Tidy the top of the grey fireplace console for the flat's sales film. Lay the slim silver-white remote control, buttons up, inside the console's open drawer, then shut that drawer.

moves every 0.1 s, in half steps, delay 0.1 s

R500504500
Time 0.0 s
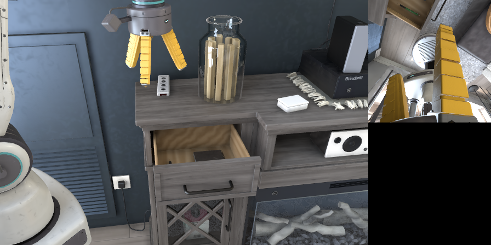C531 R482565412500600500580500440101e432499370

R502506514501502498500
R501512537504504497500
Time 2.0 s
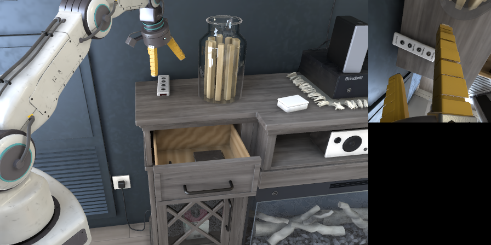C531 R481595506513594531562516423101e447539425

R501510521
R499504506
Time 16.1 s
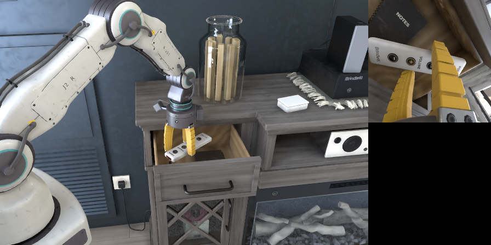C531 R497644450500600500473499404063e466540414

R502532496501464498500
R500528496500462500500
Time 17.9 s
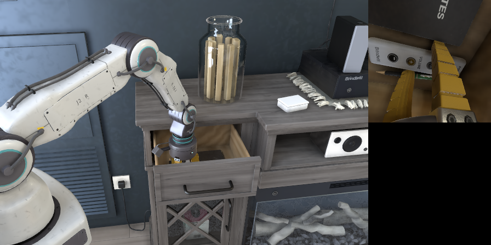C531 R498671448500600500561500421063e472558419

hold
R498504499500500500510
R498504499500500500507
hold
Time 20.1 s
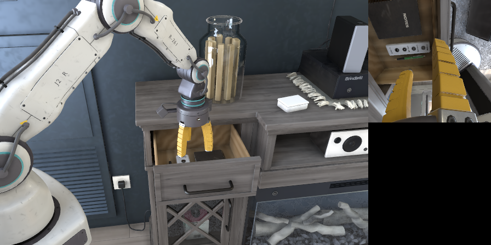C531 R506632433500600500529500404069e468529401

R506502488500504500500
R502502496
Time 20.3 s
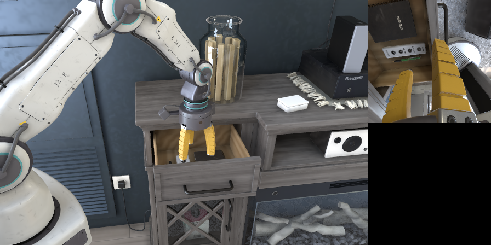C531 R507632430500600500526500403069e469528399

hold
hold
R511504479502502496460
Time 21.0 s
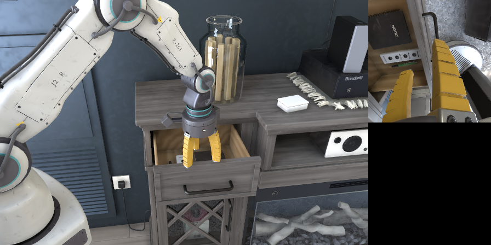C531 R511632421505600503522502402066e470525393

R541546420510510476460
R530570441510508476460
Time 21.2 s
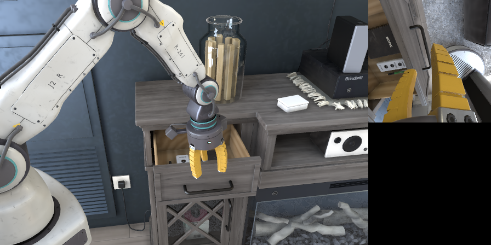C531 R516635412513599507518505402051e472524388

R519588463509506478460
R511596483508502480466
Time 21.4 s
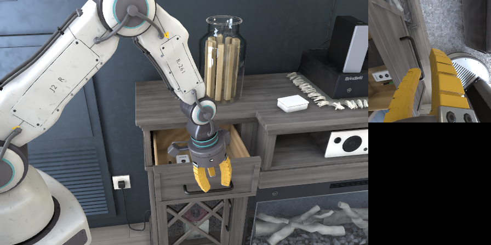C531 R520644404524597511515507401029e479530385

R505592498507500481500
R499570520506500488500
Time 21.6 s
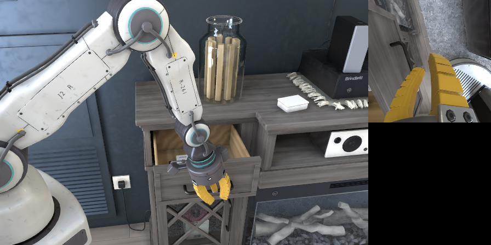C531 R521652403529595513514509401016e482534386

R495544536506500492500
R495520545506498496500
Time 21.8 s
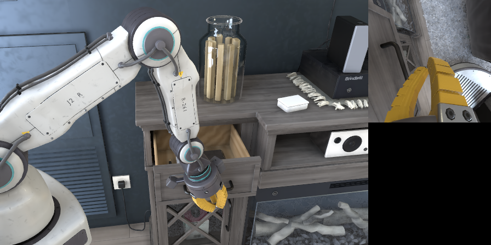C531 R521660405534593515515511402002e485541389

R494508546504498500500
R492502554505500503500
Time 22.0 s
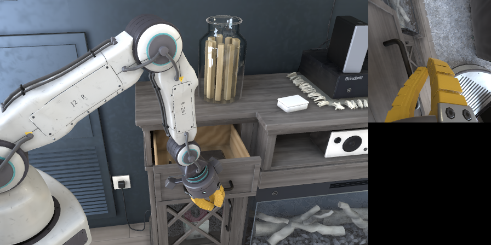C531 R520662411535592518516513402001e485544393

R490502567505500503500
R489500578504498505500
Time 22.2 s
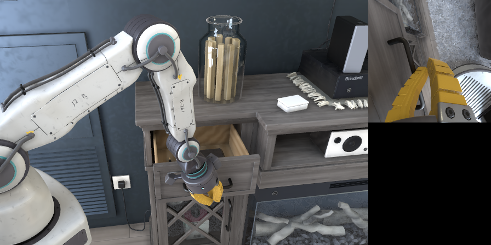C531 R519663416534592519515515402000e483545397

R489500582504498505500
R489500582505498503500
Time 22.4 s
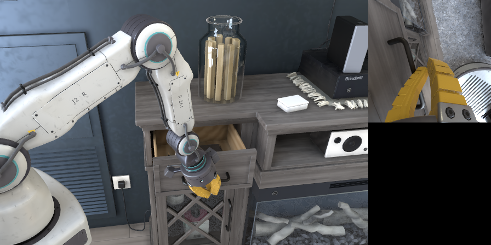C531 R518663425532592521516517403000e481545401

R487500581505498503500
R487500583507500504500
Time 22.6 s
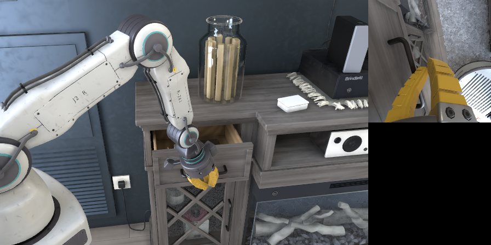C531 R517663431531592523517518403000e480546403

R487500583507500504500
R487500581
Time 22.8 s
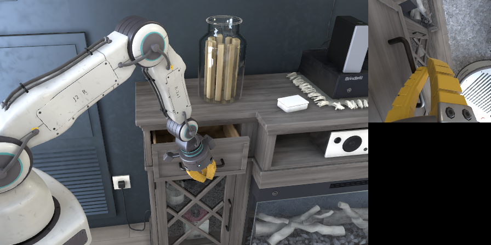C531 R516663440530592525517520403000e477548408

R488500575505498503500
R489500560
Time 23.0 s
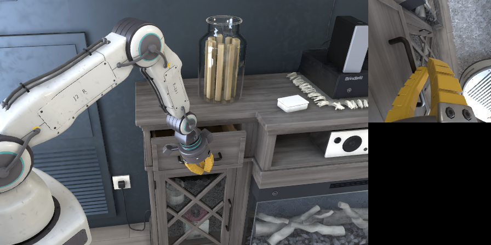C531 R515662450528592527517523404000e474550413

R491502543503500504500
R493502535
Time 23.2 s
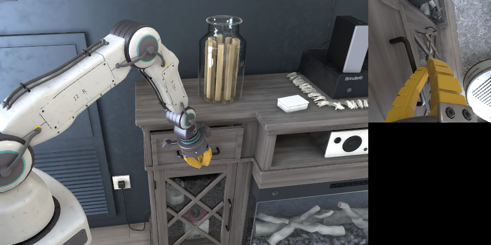C531 R514662456528592528517524404000e473552415

R494502529
R497502514
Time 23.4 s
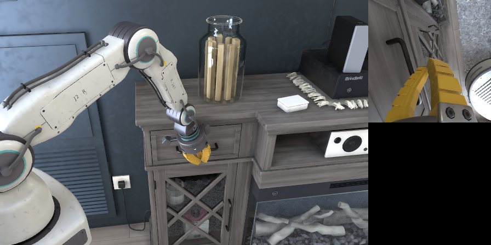C531 R513662459527592528517524404001e472552416

hold
hold
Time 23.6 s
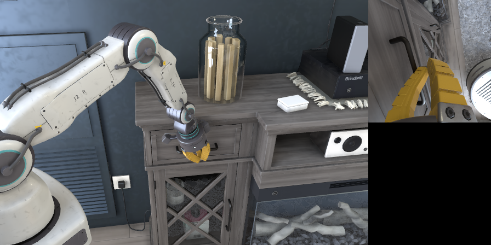C531 R513662461526592528516525404000e472553416

R502498479498500499540
R507494452496500500540
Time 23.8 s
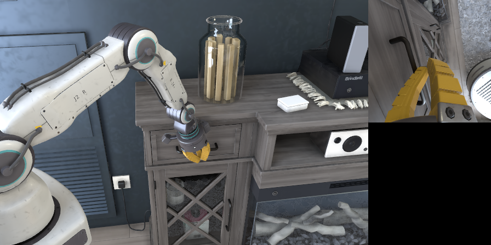C531 R513662461526592528516525404000e472553416

R511488427493500501540
R512478416493500501540
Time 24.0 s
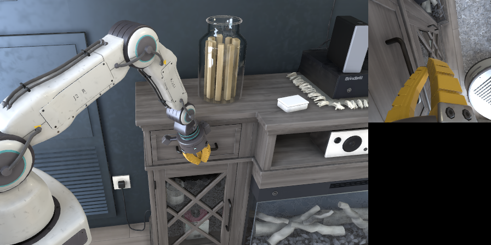C531 R514661456527593527516523404001e473551414

R511464418489502503540
R511450427486502509540
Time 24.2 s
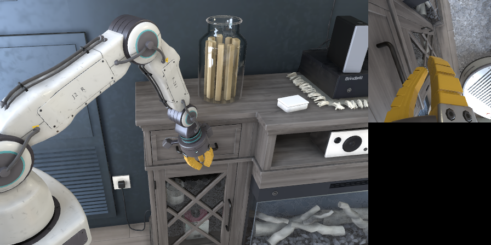C531 R515659447527593524516520403012e474546410

R511436436486500511540
R508432446487500511540
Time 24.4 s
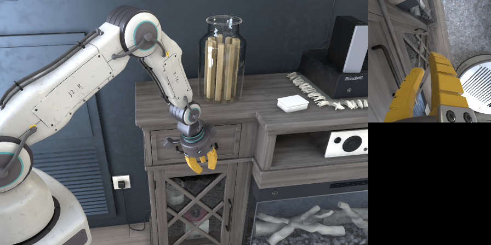C531 R516653440524595520515517403029e475541406

R506444458490500511540
R505460469491500509540
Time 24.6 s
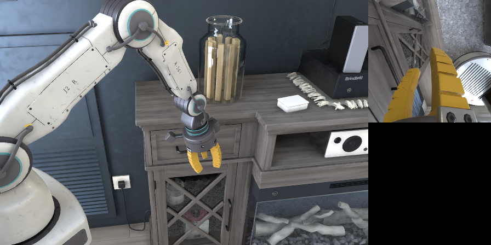C531 R516646434520597515515513402046e473535401

R505480482495500506540
R503496495499500502538
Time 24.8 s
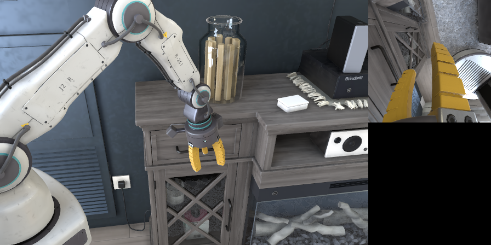C531 R517641430517598512514510402063e473531398

hold
hold
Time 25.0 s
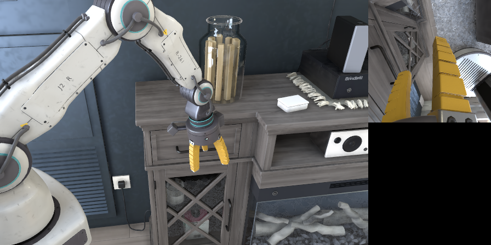C531 R517640430516598512514509401084e473531398

hold
hold
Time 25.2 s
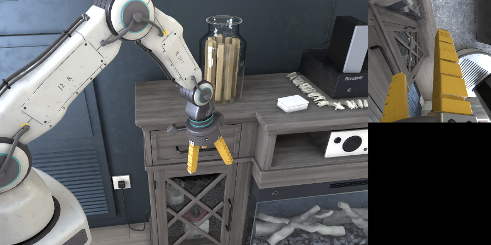C531 R517640430516598512514509401096e473531398

hold
hold
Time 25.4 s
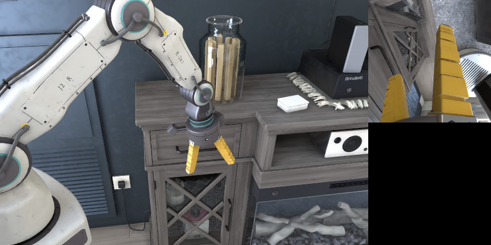C531 R517640430516598512514509401101e473531398

hold
hold
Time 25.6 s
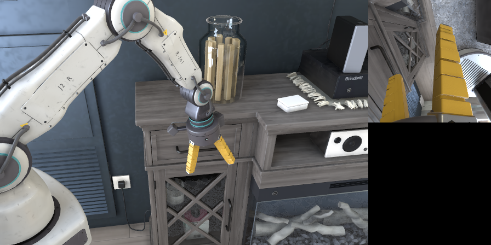C531 R517640430516598512514509401101e473531398

hold
hold
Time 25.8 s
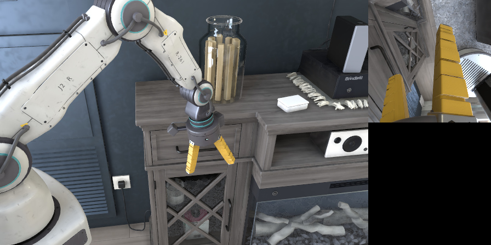C531 R517640430516598512514509401101e473531398

hold
hold
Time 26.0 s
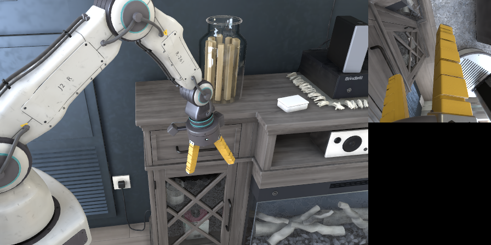C531 R517640430516598512514509401101e473531398

done
